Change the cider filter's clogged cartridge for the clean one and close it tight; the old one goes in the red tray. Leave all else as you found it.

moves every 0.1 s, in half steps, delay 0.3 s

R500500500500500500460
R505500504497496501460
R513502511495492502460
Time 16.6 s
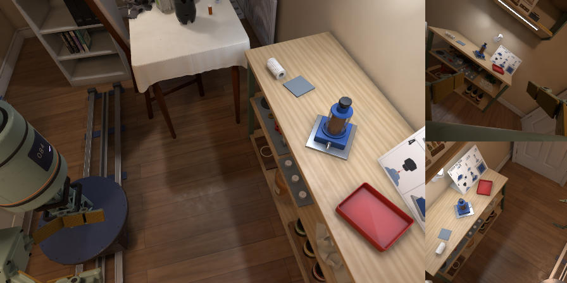C553 R421647295593528525536457417176e342506275

R526502522490484505500
R540502531485476507460
R549502536482472509460
R551502537480472510460
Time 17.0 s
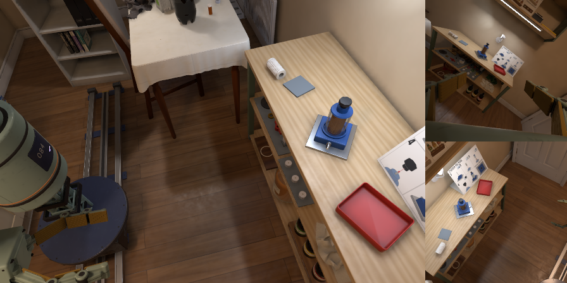C553 R423648297591529529540455420159e343505276

R548502538478472509460
R550502538478472509460
R550502538476472509466
R550502538476472509500
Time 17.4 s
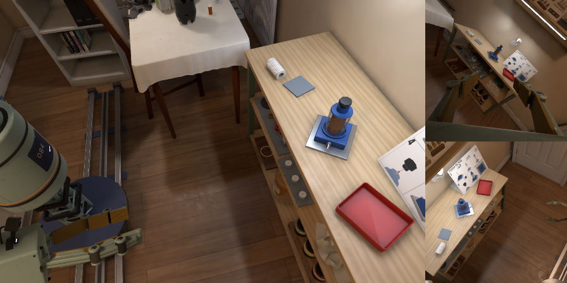C553 R433648305581539543558448437101e352500285

R550500538474474508500
R551502537474476508500
R550502538475476506500
R553502537473476505500
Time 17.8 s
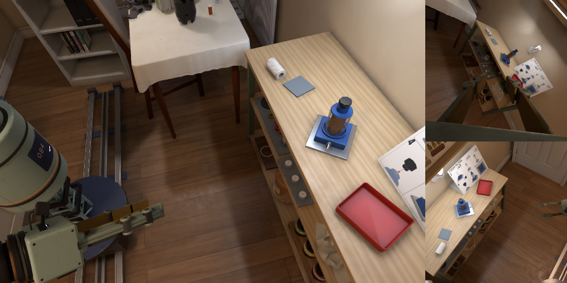C553 R444649314568552551573443462060e362494298

R552504539471476505500
R553502542471476505500
R554502540472478503500
R554504540472478503500
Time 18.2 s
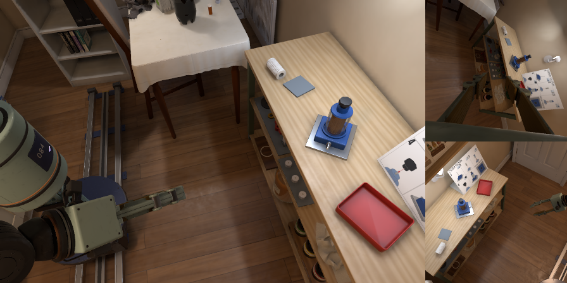C553 R455649322555565552580441488060e370489312

R553504542470478502500
R555506542470478500500
R557506543470478500500
R558506541468478500500
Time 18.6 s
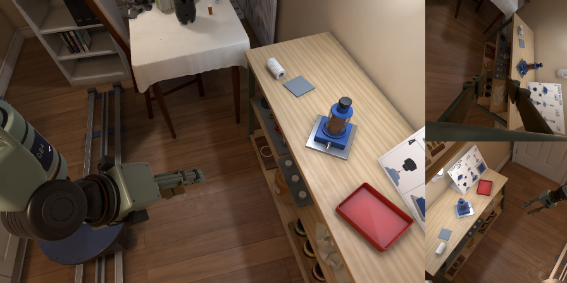C553 R467650331544577547581444516060e378486326

R559506544467478497500
R561506544468480495500
R563506545470480494500
R565504546469480491500
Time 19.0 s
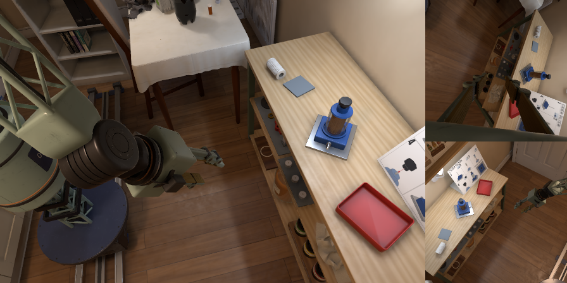C553 R481652342536587534575451545060e387484344

R567504546469480491500
R570500549470480490500
R573500551470482488500
R573498553472482484500
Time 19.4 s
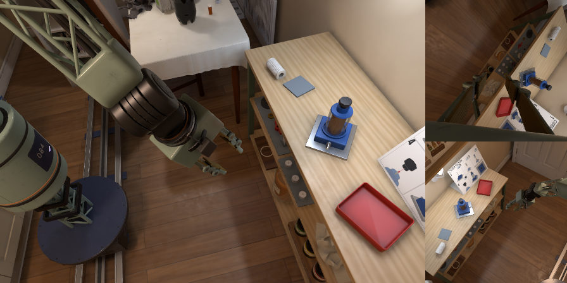C553 R493653350535591522565459564060e392485354

R576498556472480482500
R577498558472480482500
R581498560473480480500
R582498562474480478500
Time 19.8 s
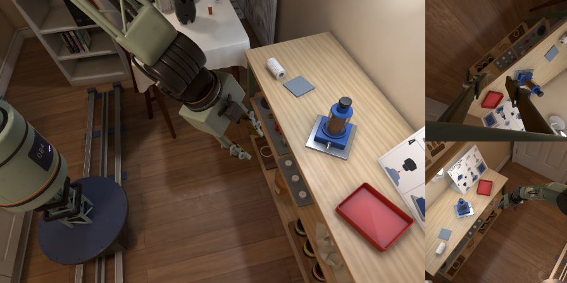C553 R509653361541591508551470581060e398486368

R582500562476480477500
R586502564476480477500
R592500565479480476500
R593498568482480473500
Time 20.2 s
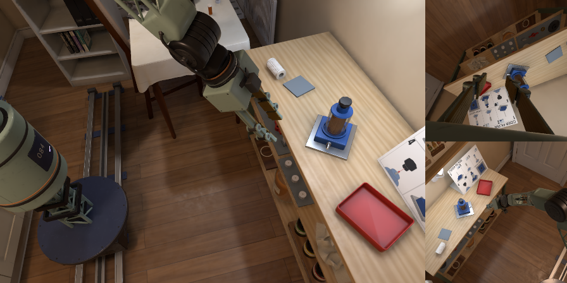C553 R526653374552585499533481592060e405491381

R592498570483478471500
R588502569485478469500
R584504563487478470500
R577508554491480471500
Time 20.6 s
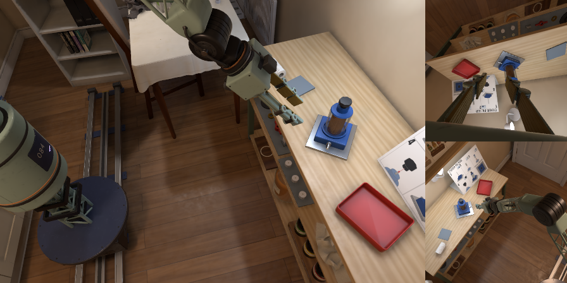C553 R545653388566575496516491598060e413498391

R561504544496484475500
R539504528498488482500
R519502511499494489500
R506504500500498494500
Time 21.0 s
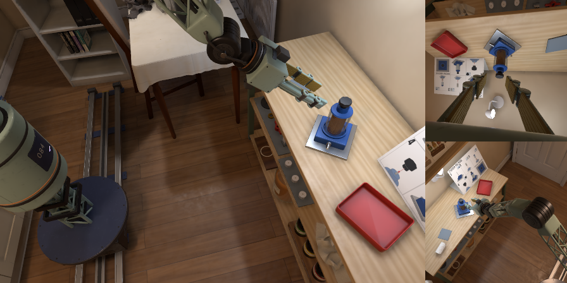C553 R563654402579562501500499600060e421509397

hold
hold
hold
hold
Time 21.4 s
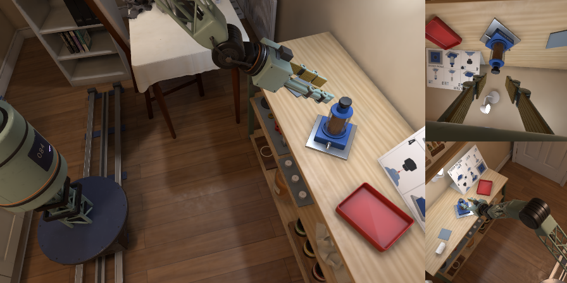C553 R567654405582557503496500600060e424513399

hold
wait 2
R505512498
R514524496500500500492
R533540497
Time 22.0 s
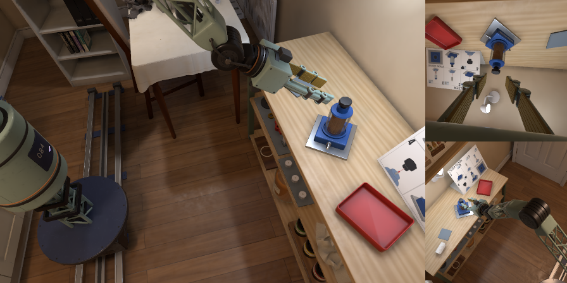C553 R567654405583556503496500600060e425514398

R545548499
R552548501
R551538501501500498489
R540524501
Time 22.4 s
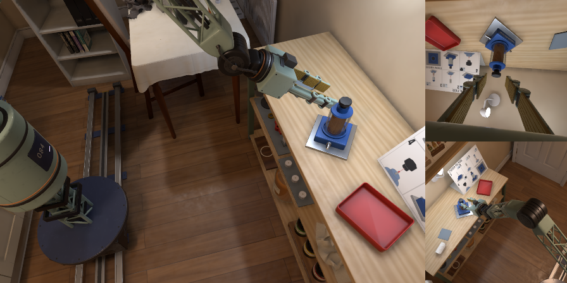C553 R573662404582557503496500600052e430522398

R527518503
R513506506
R507502511
R523500508
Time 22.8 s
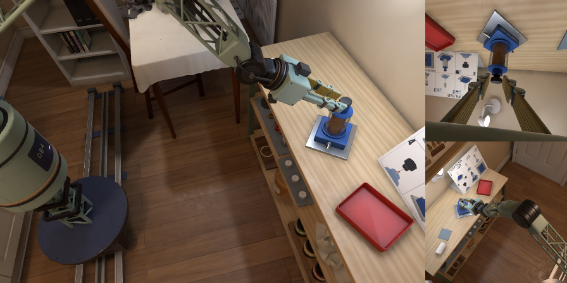C553 R582668405582557504496500600041e435530398

R545500505
R558500505
R554500504501498498500
R532500492
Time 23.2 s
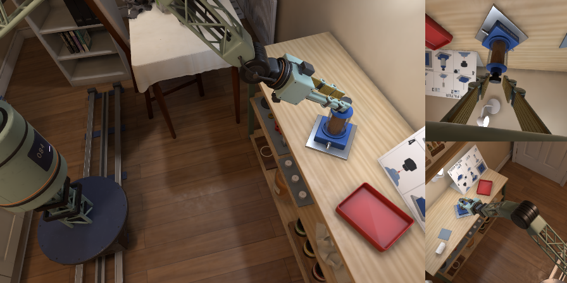C553 R587669406582556503496500600042e437535399

R508498482
R479496482
R456500491
R443500493
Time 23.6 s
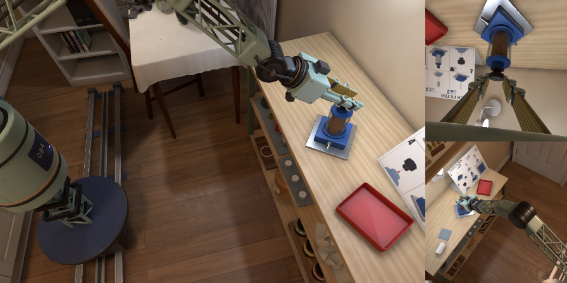C553 R594669405582557504495500600041e439540399

R447500494
R466500505
R490500516
R524502517
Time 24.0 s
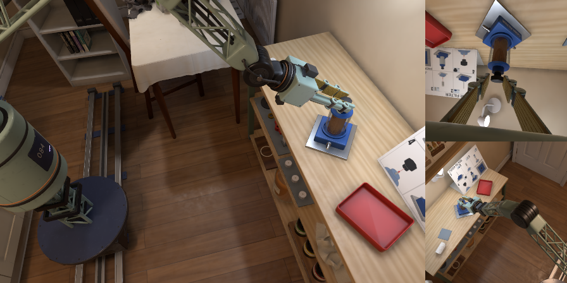C553 R586669404584554505495499600043e437535397

R544500509
R556500502
R552500503
R532500492
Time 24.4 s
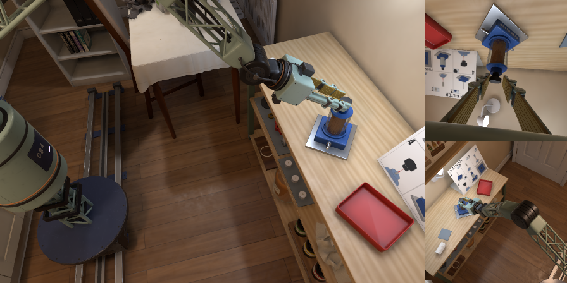C553 R587669406583556504496500600041e437535399

R508498482
R477498481
R456500491
R441500492
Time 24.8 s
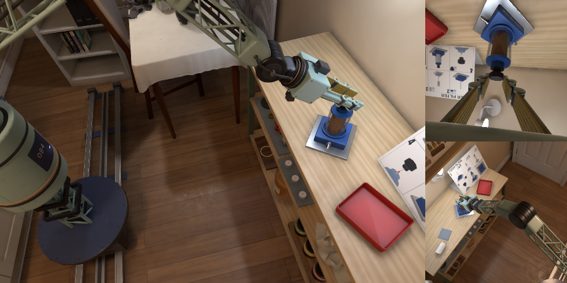C553 R595669405582557504495500600041e439540399

R447500494
R465502505
R492502516
R524502517
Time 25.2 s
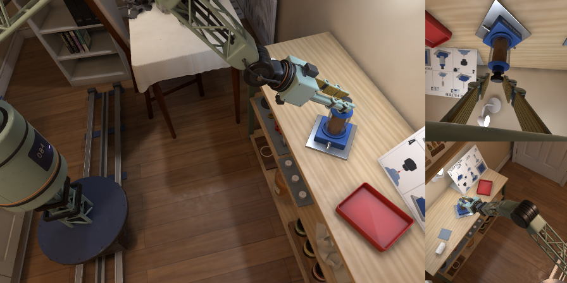C553 R586668404584554505495499600043e437535397

R544498509
R554498502
R552498503
R533500490
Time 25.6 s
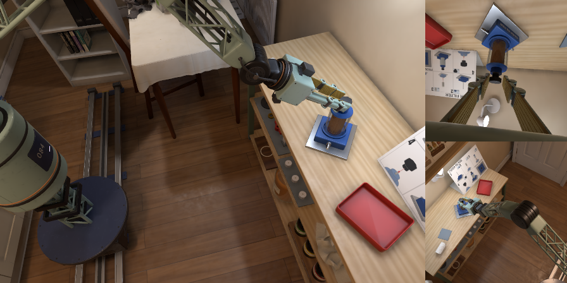C553 R586669406583556504496500600042e436533399

R508500482
R477498481
R456500493
R443500493
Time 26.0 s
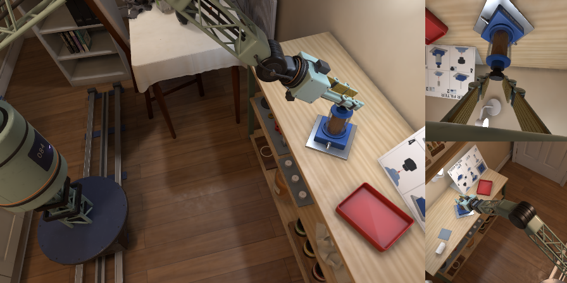C553 R595669405582557504495500600041e439539399

R447500494
R466500505
R491500514
R522502516
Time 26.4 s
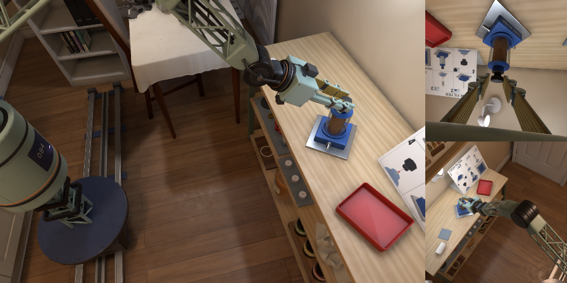C553 R586668404584554505495499600043e437535397

R544500509
R556500504
R552500503
R532500492
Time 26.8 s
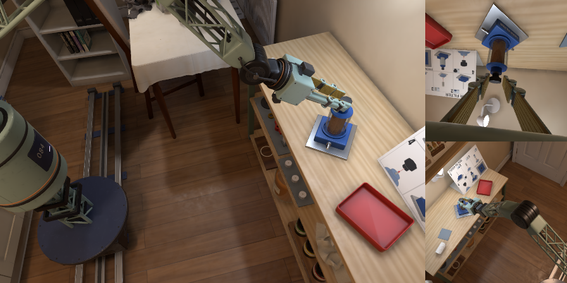C553 R587668406583556504496500600042e437535399

R508500482
R477498481
R456500491
R443500493
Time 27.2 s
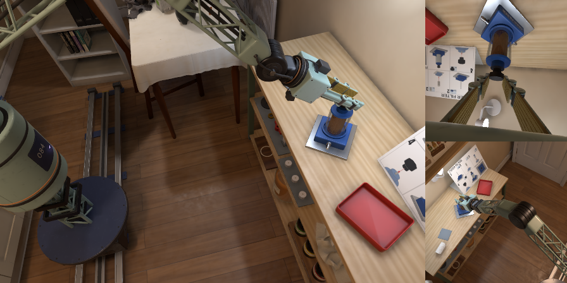C553 R595669405582557504496500600041e439539399

R448500492
R466500495
R487500494
hold
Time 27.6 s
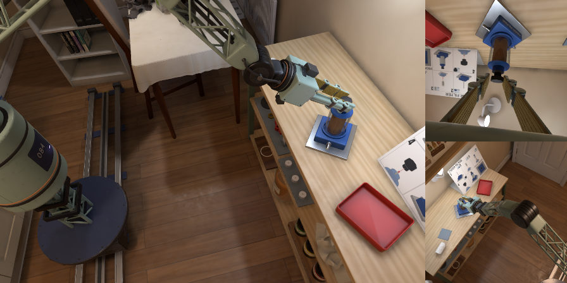C553 R586668404584555504495499600043e437535398

hold
hold
R500502506
R503500516
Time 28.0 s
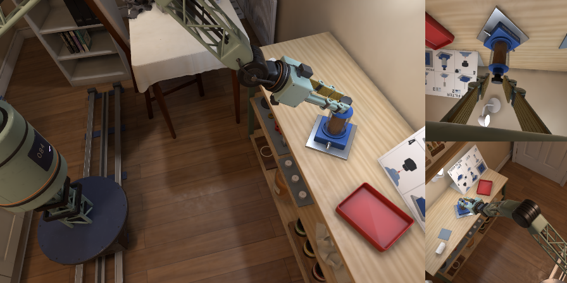C553 R583668404583556505495500600042e435532397

R524500517
R544500509
R554502504
R552500503
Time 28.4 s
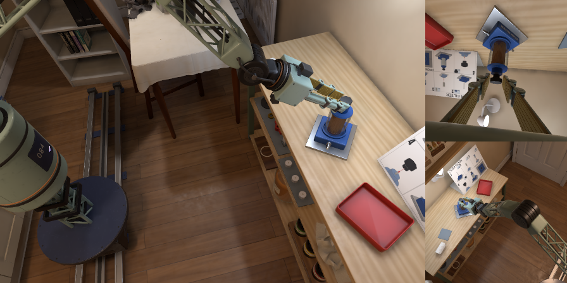C553 R583668405583556504495500600041e435532398

R533500490
R508500482
R477498481
R456498491
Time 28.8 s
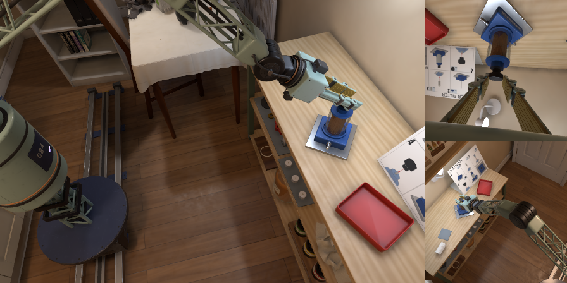C553 R594668406582557504495500600041e439538399

R443498493
R447500494
R465500505
R490500516
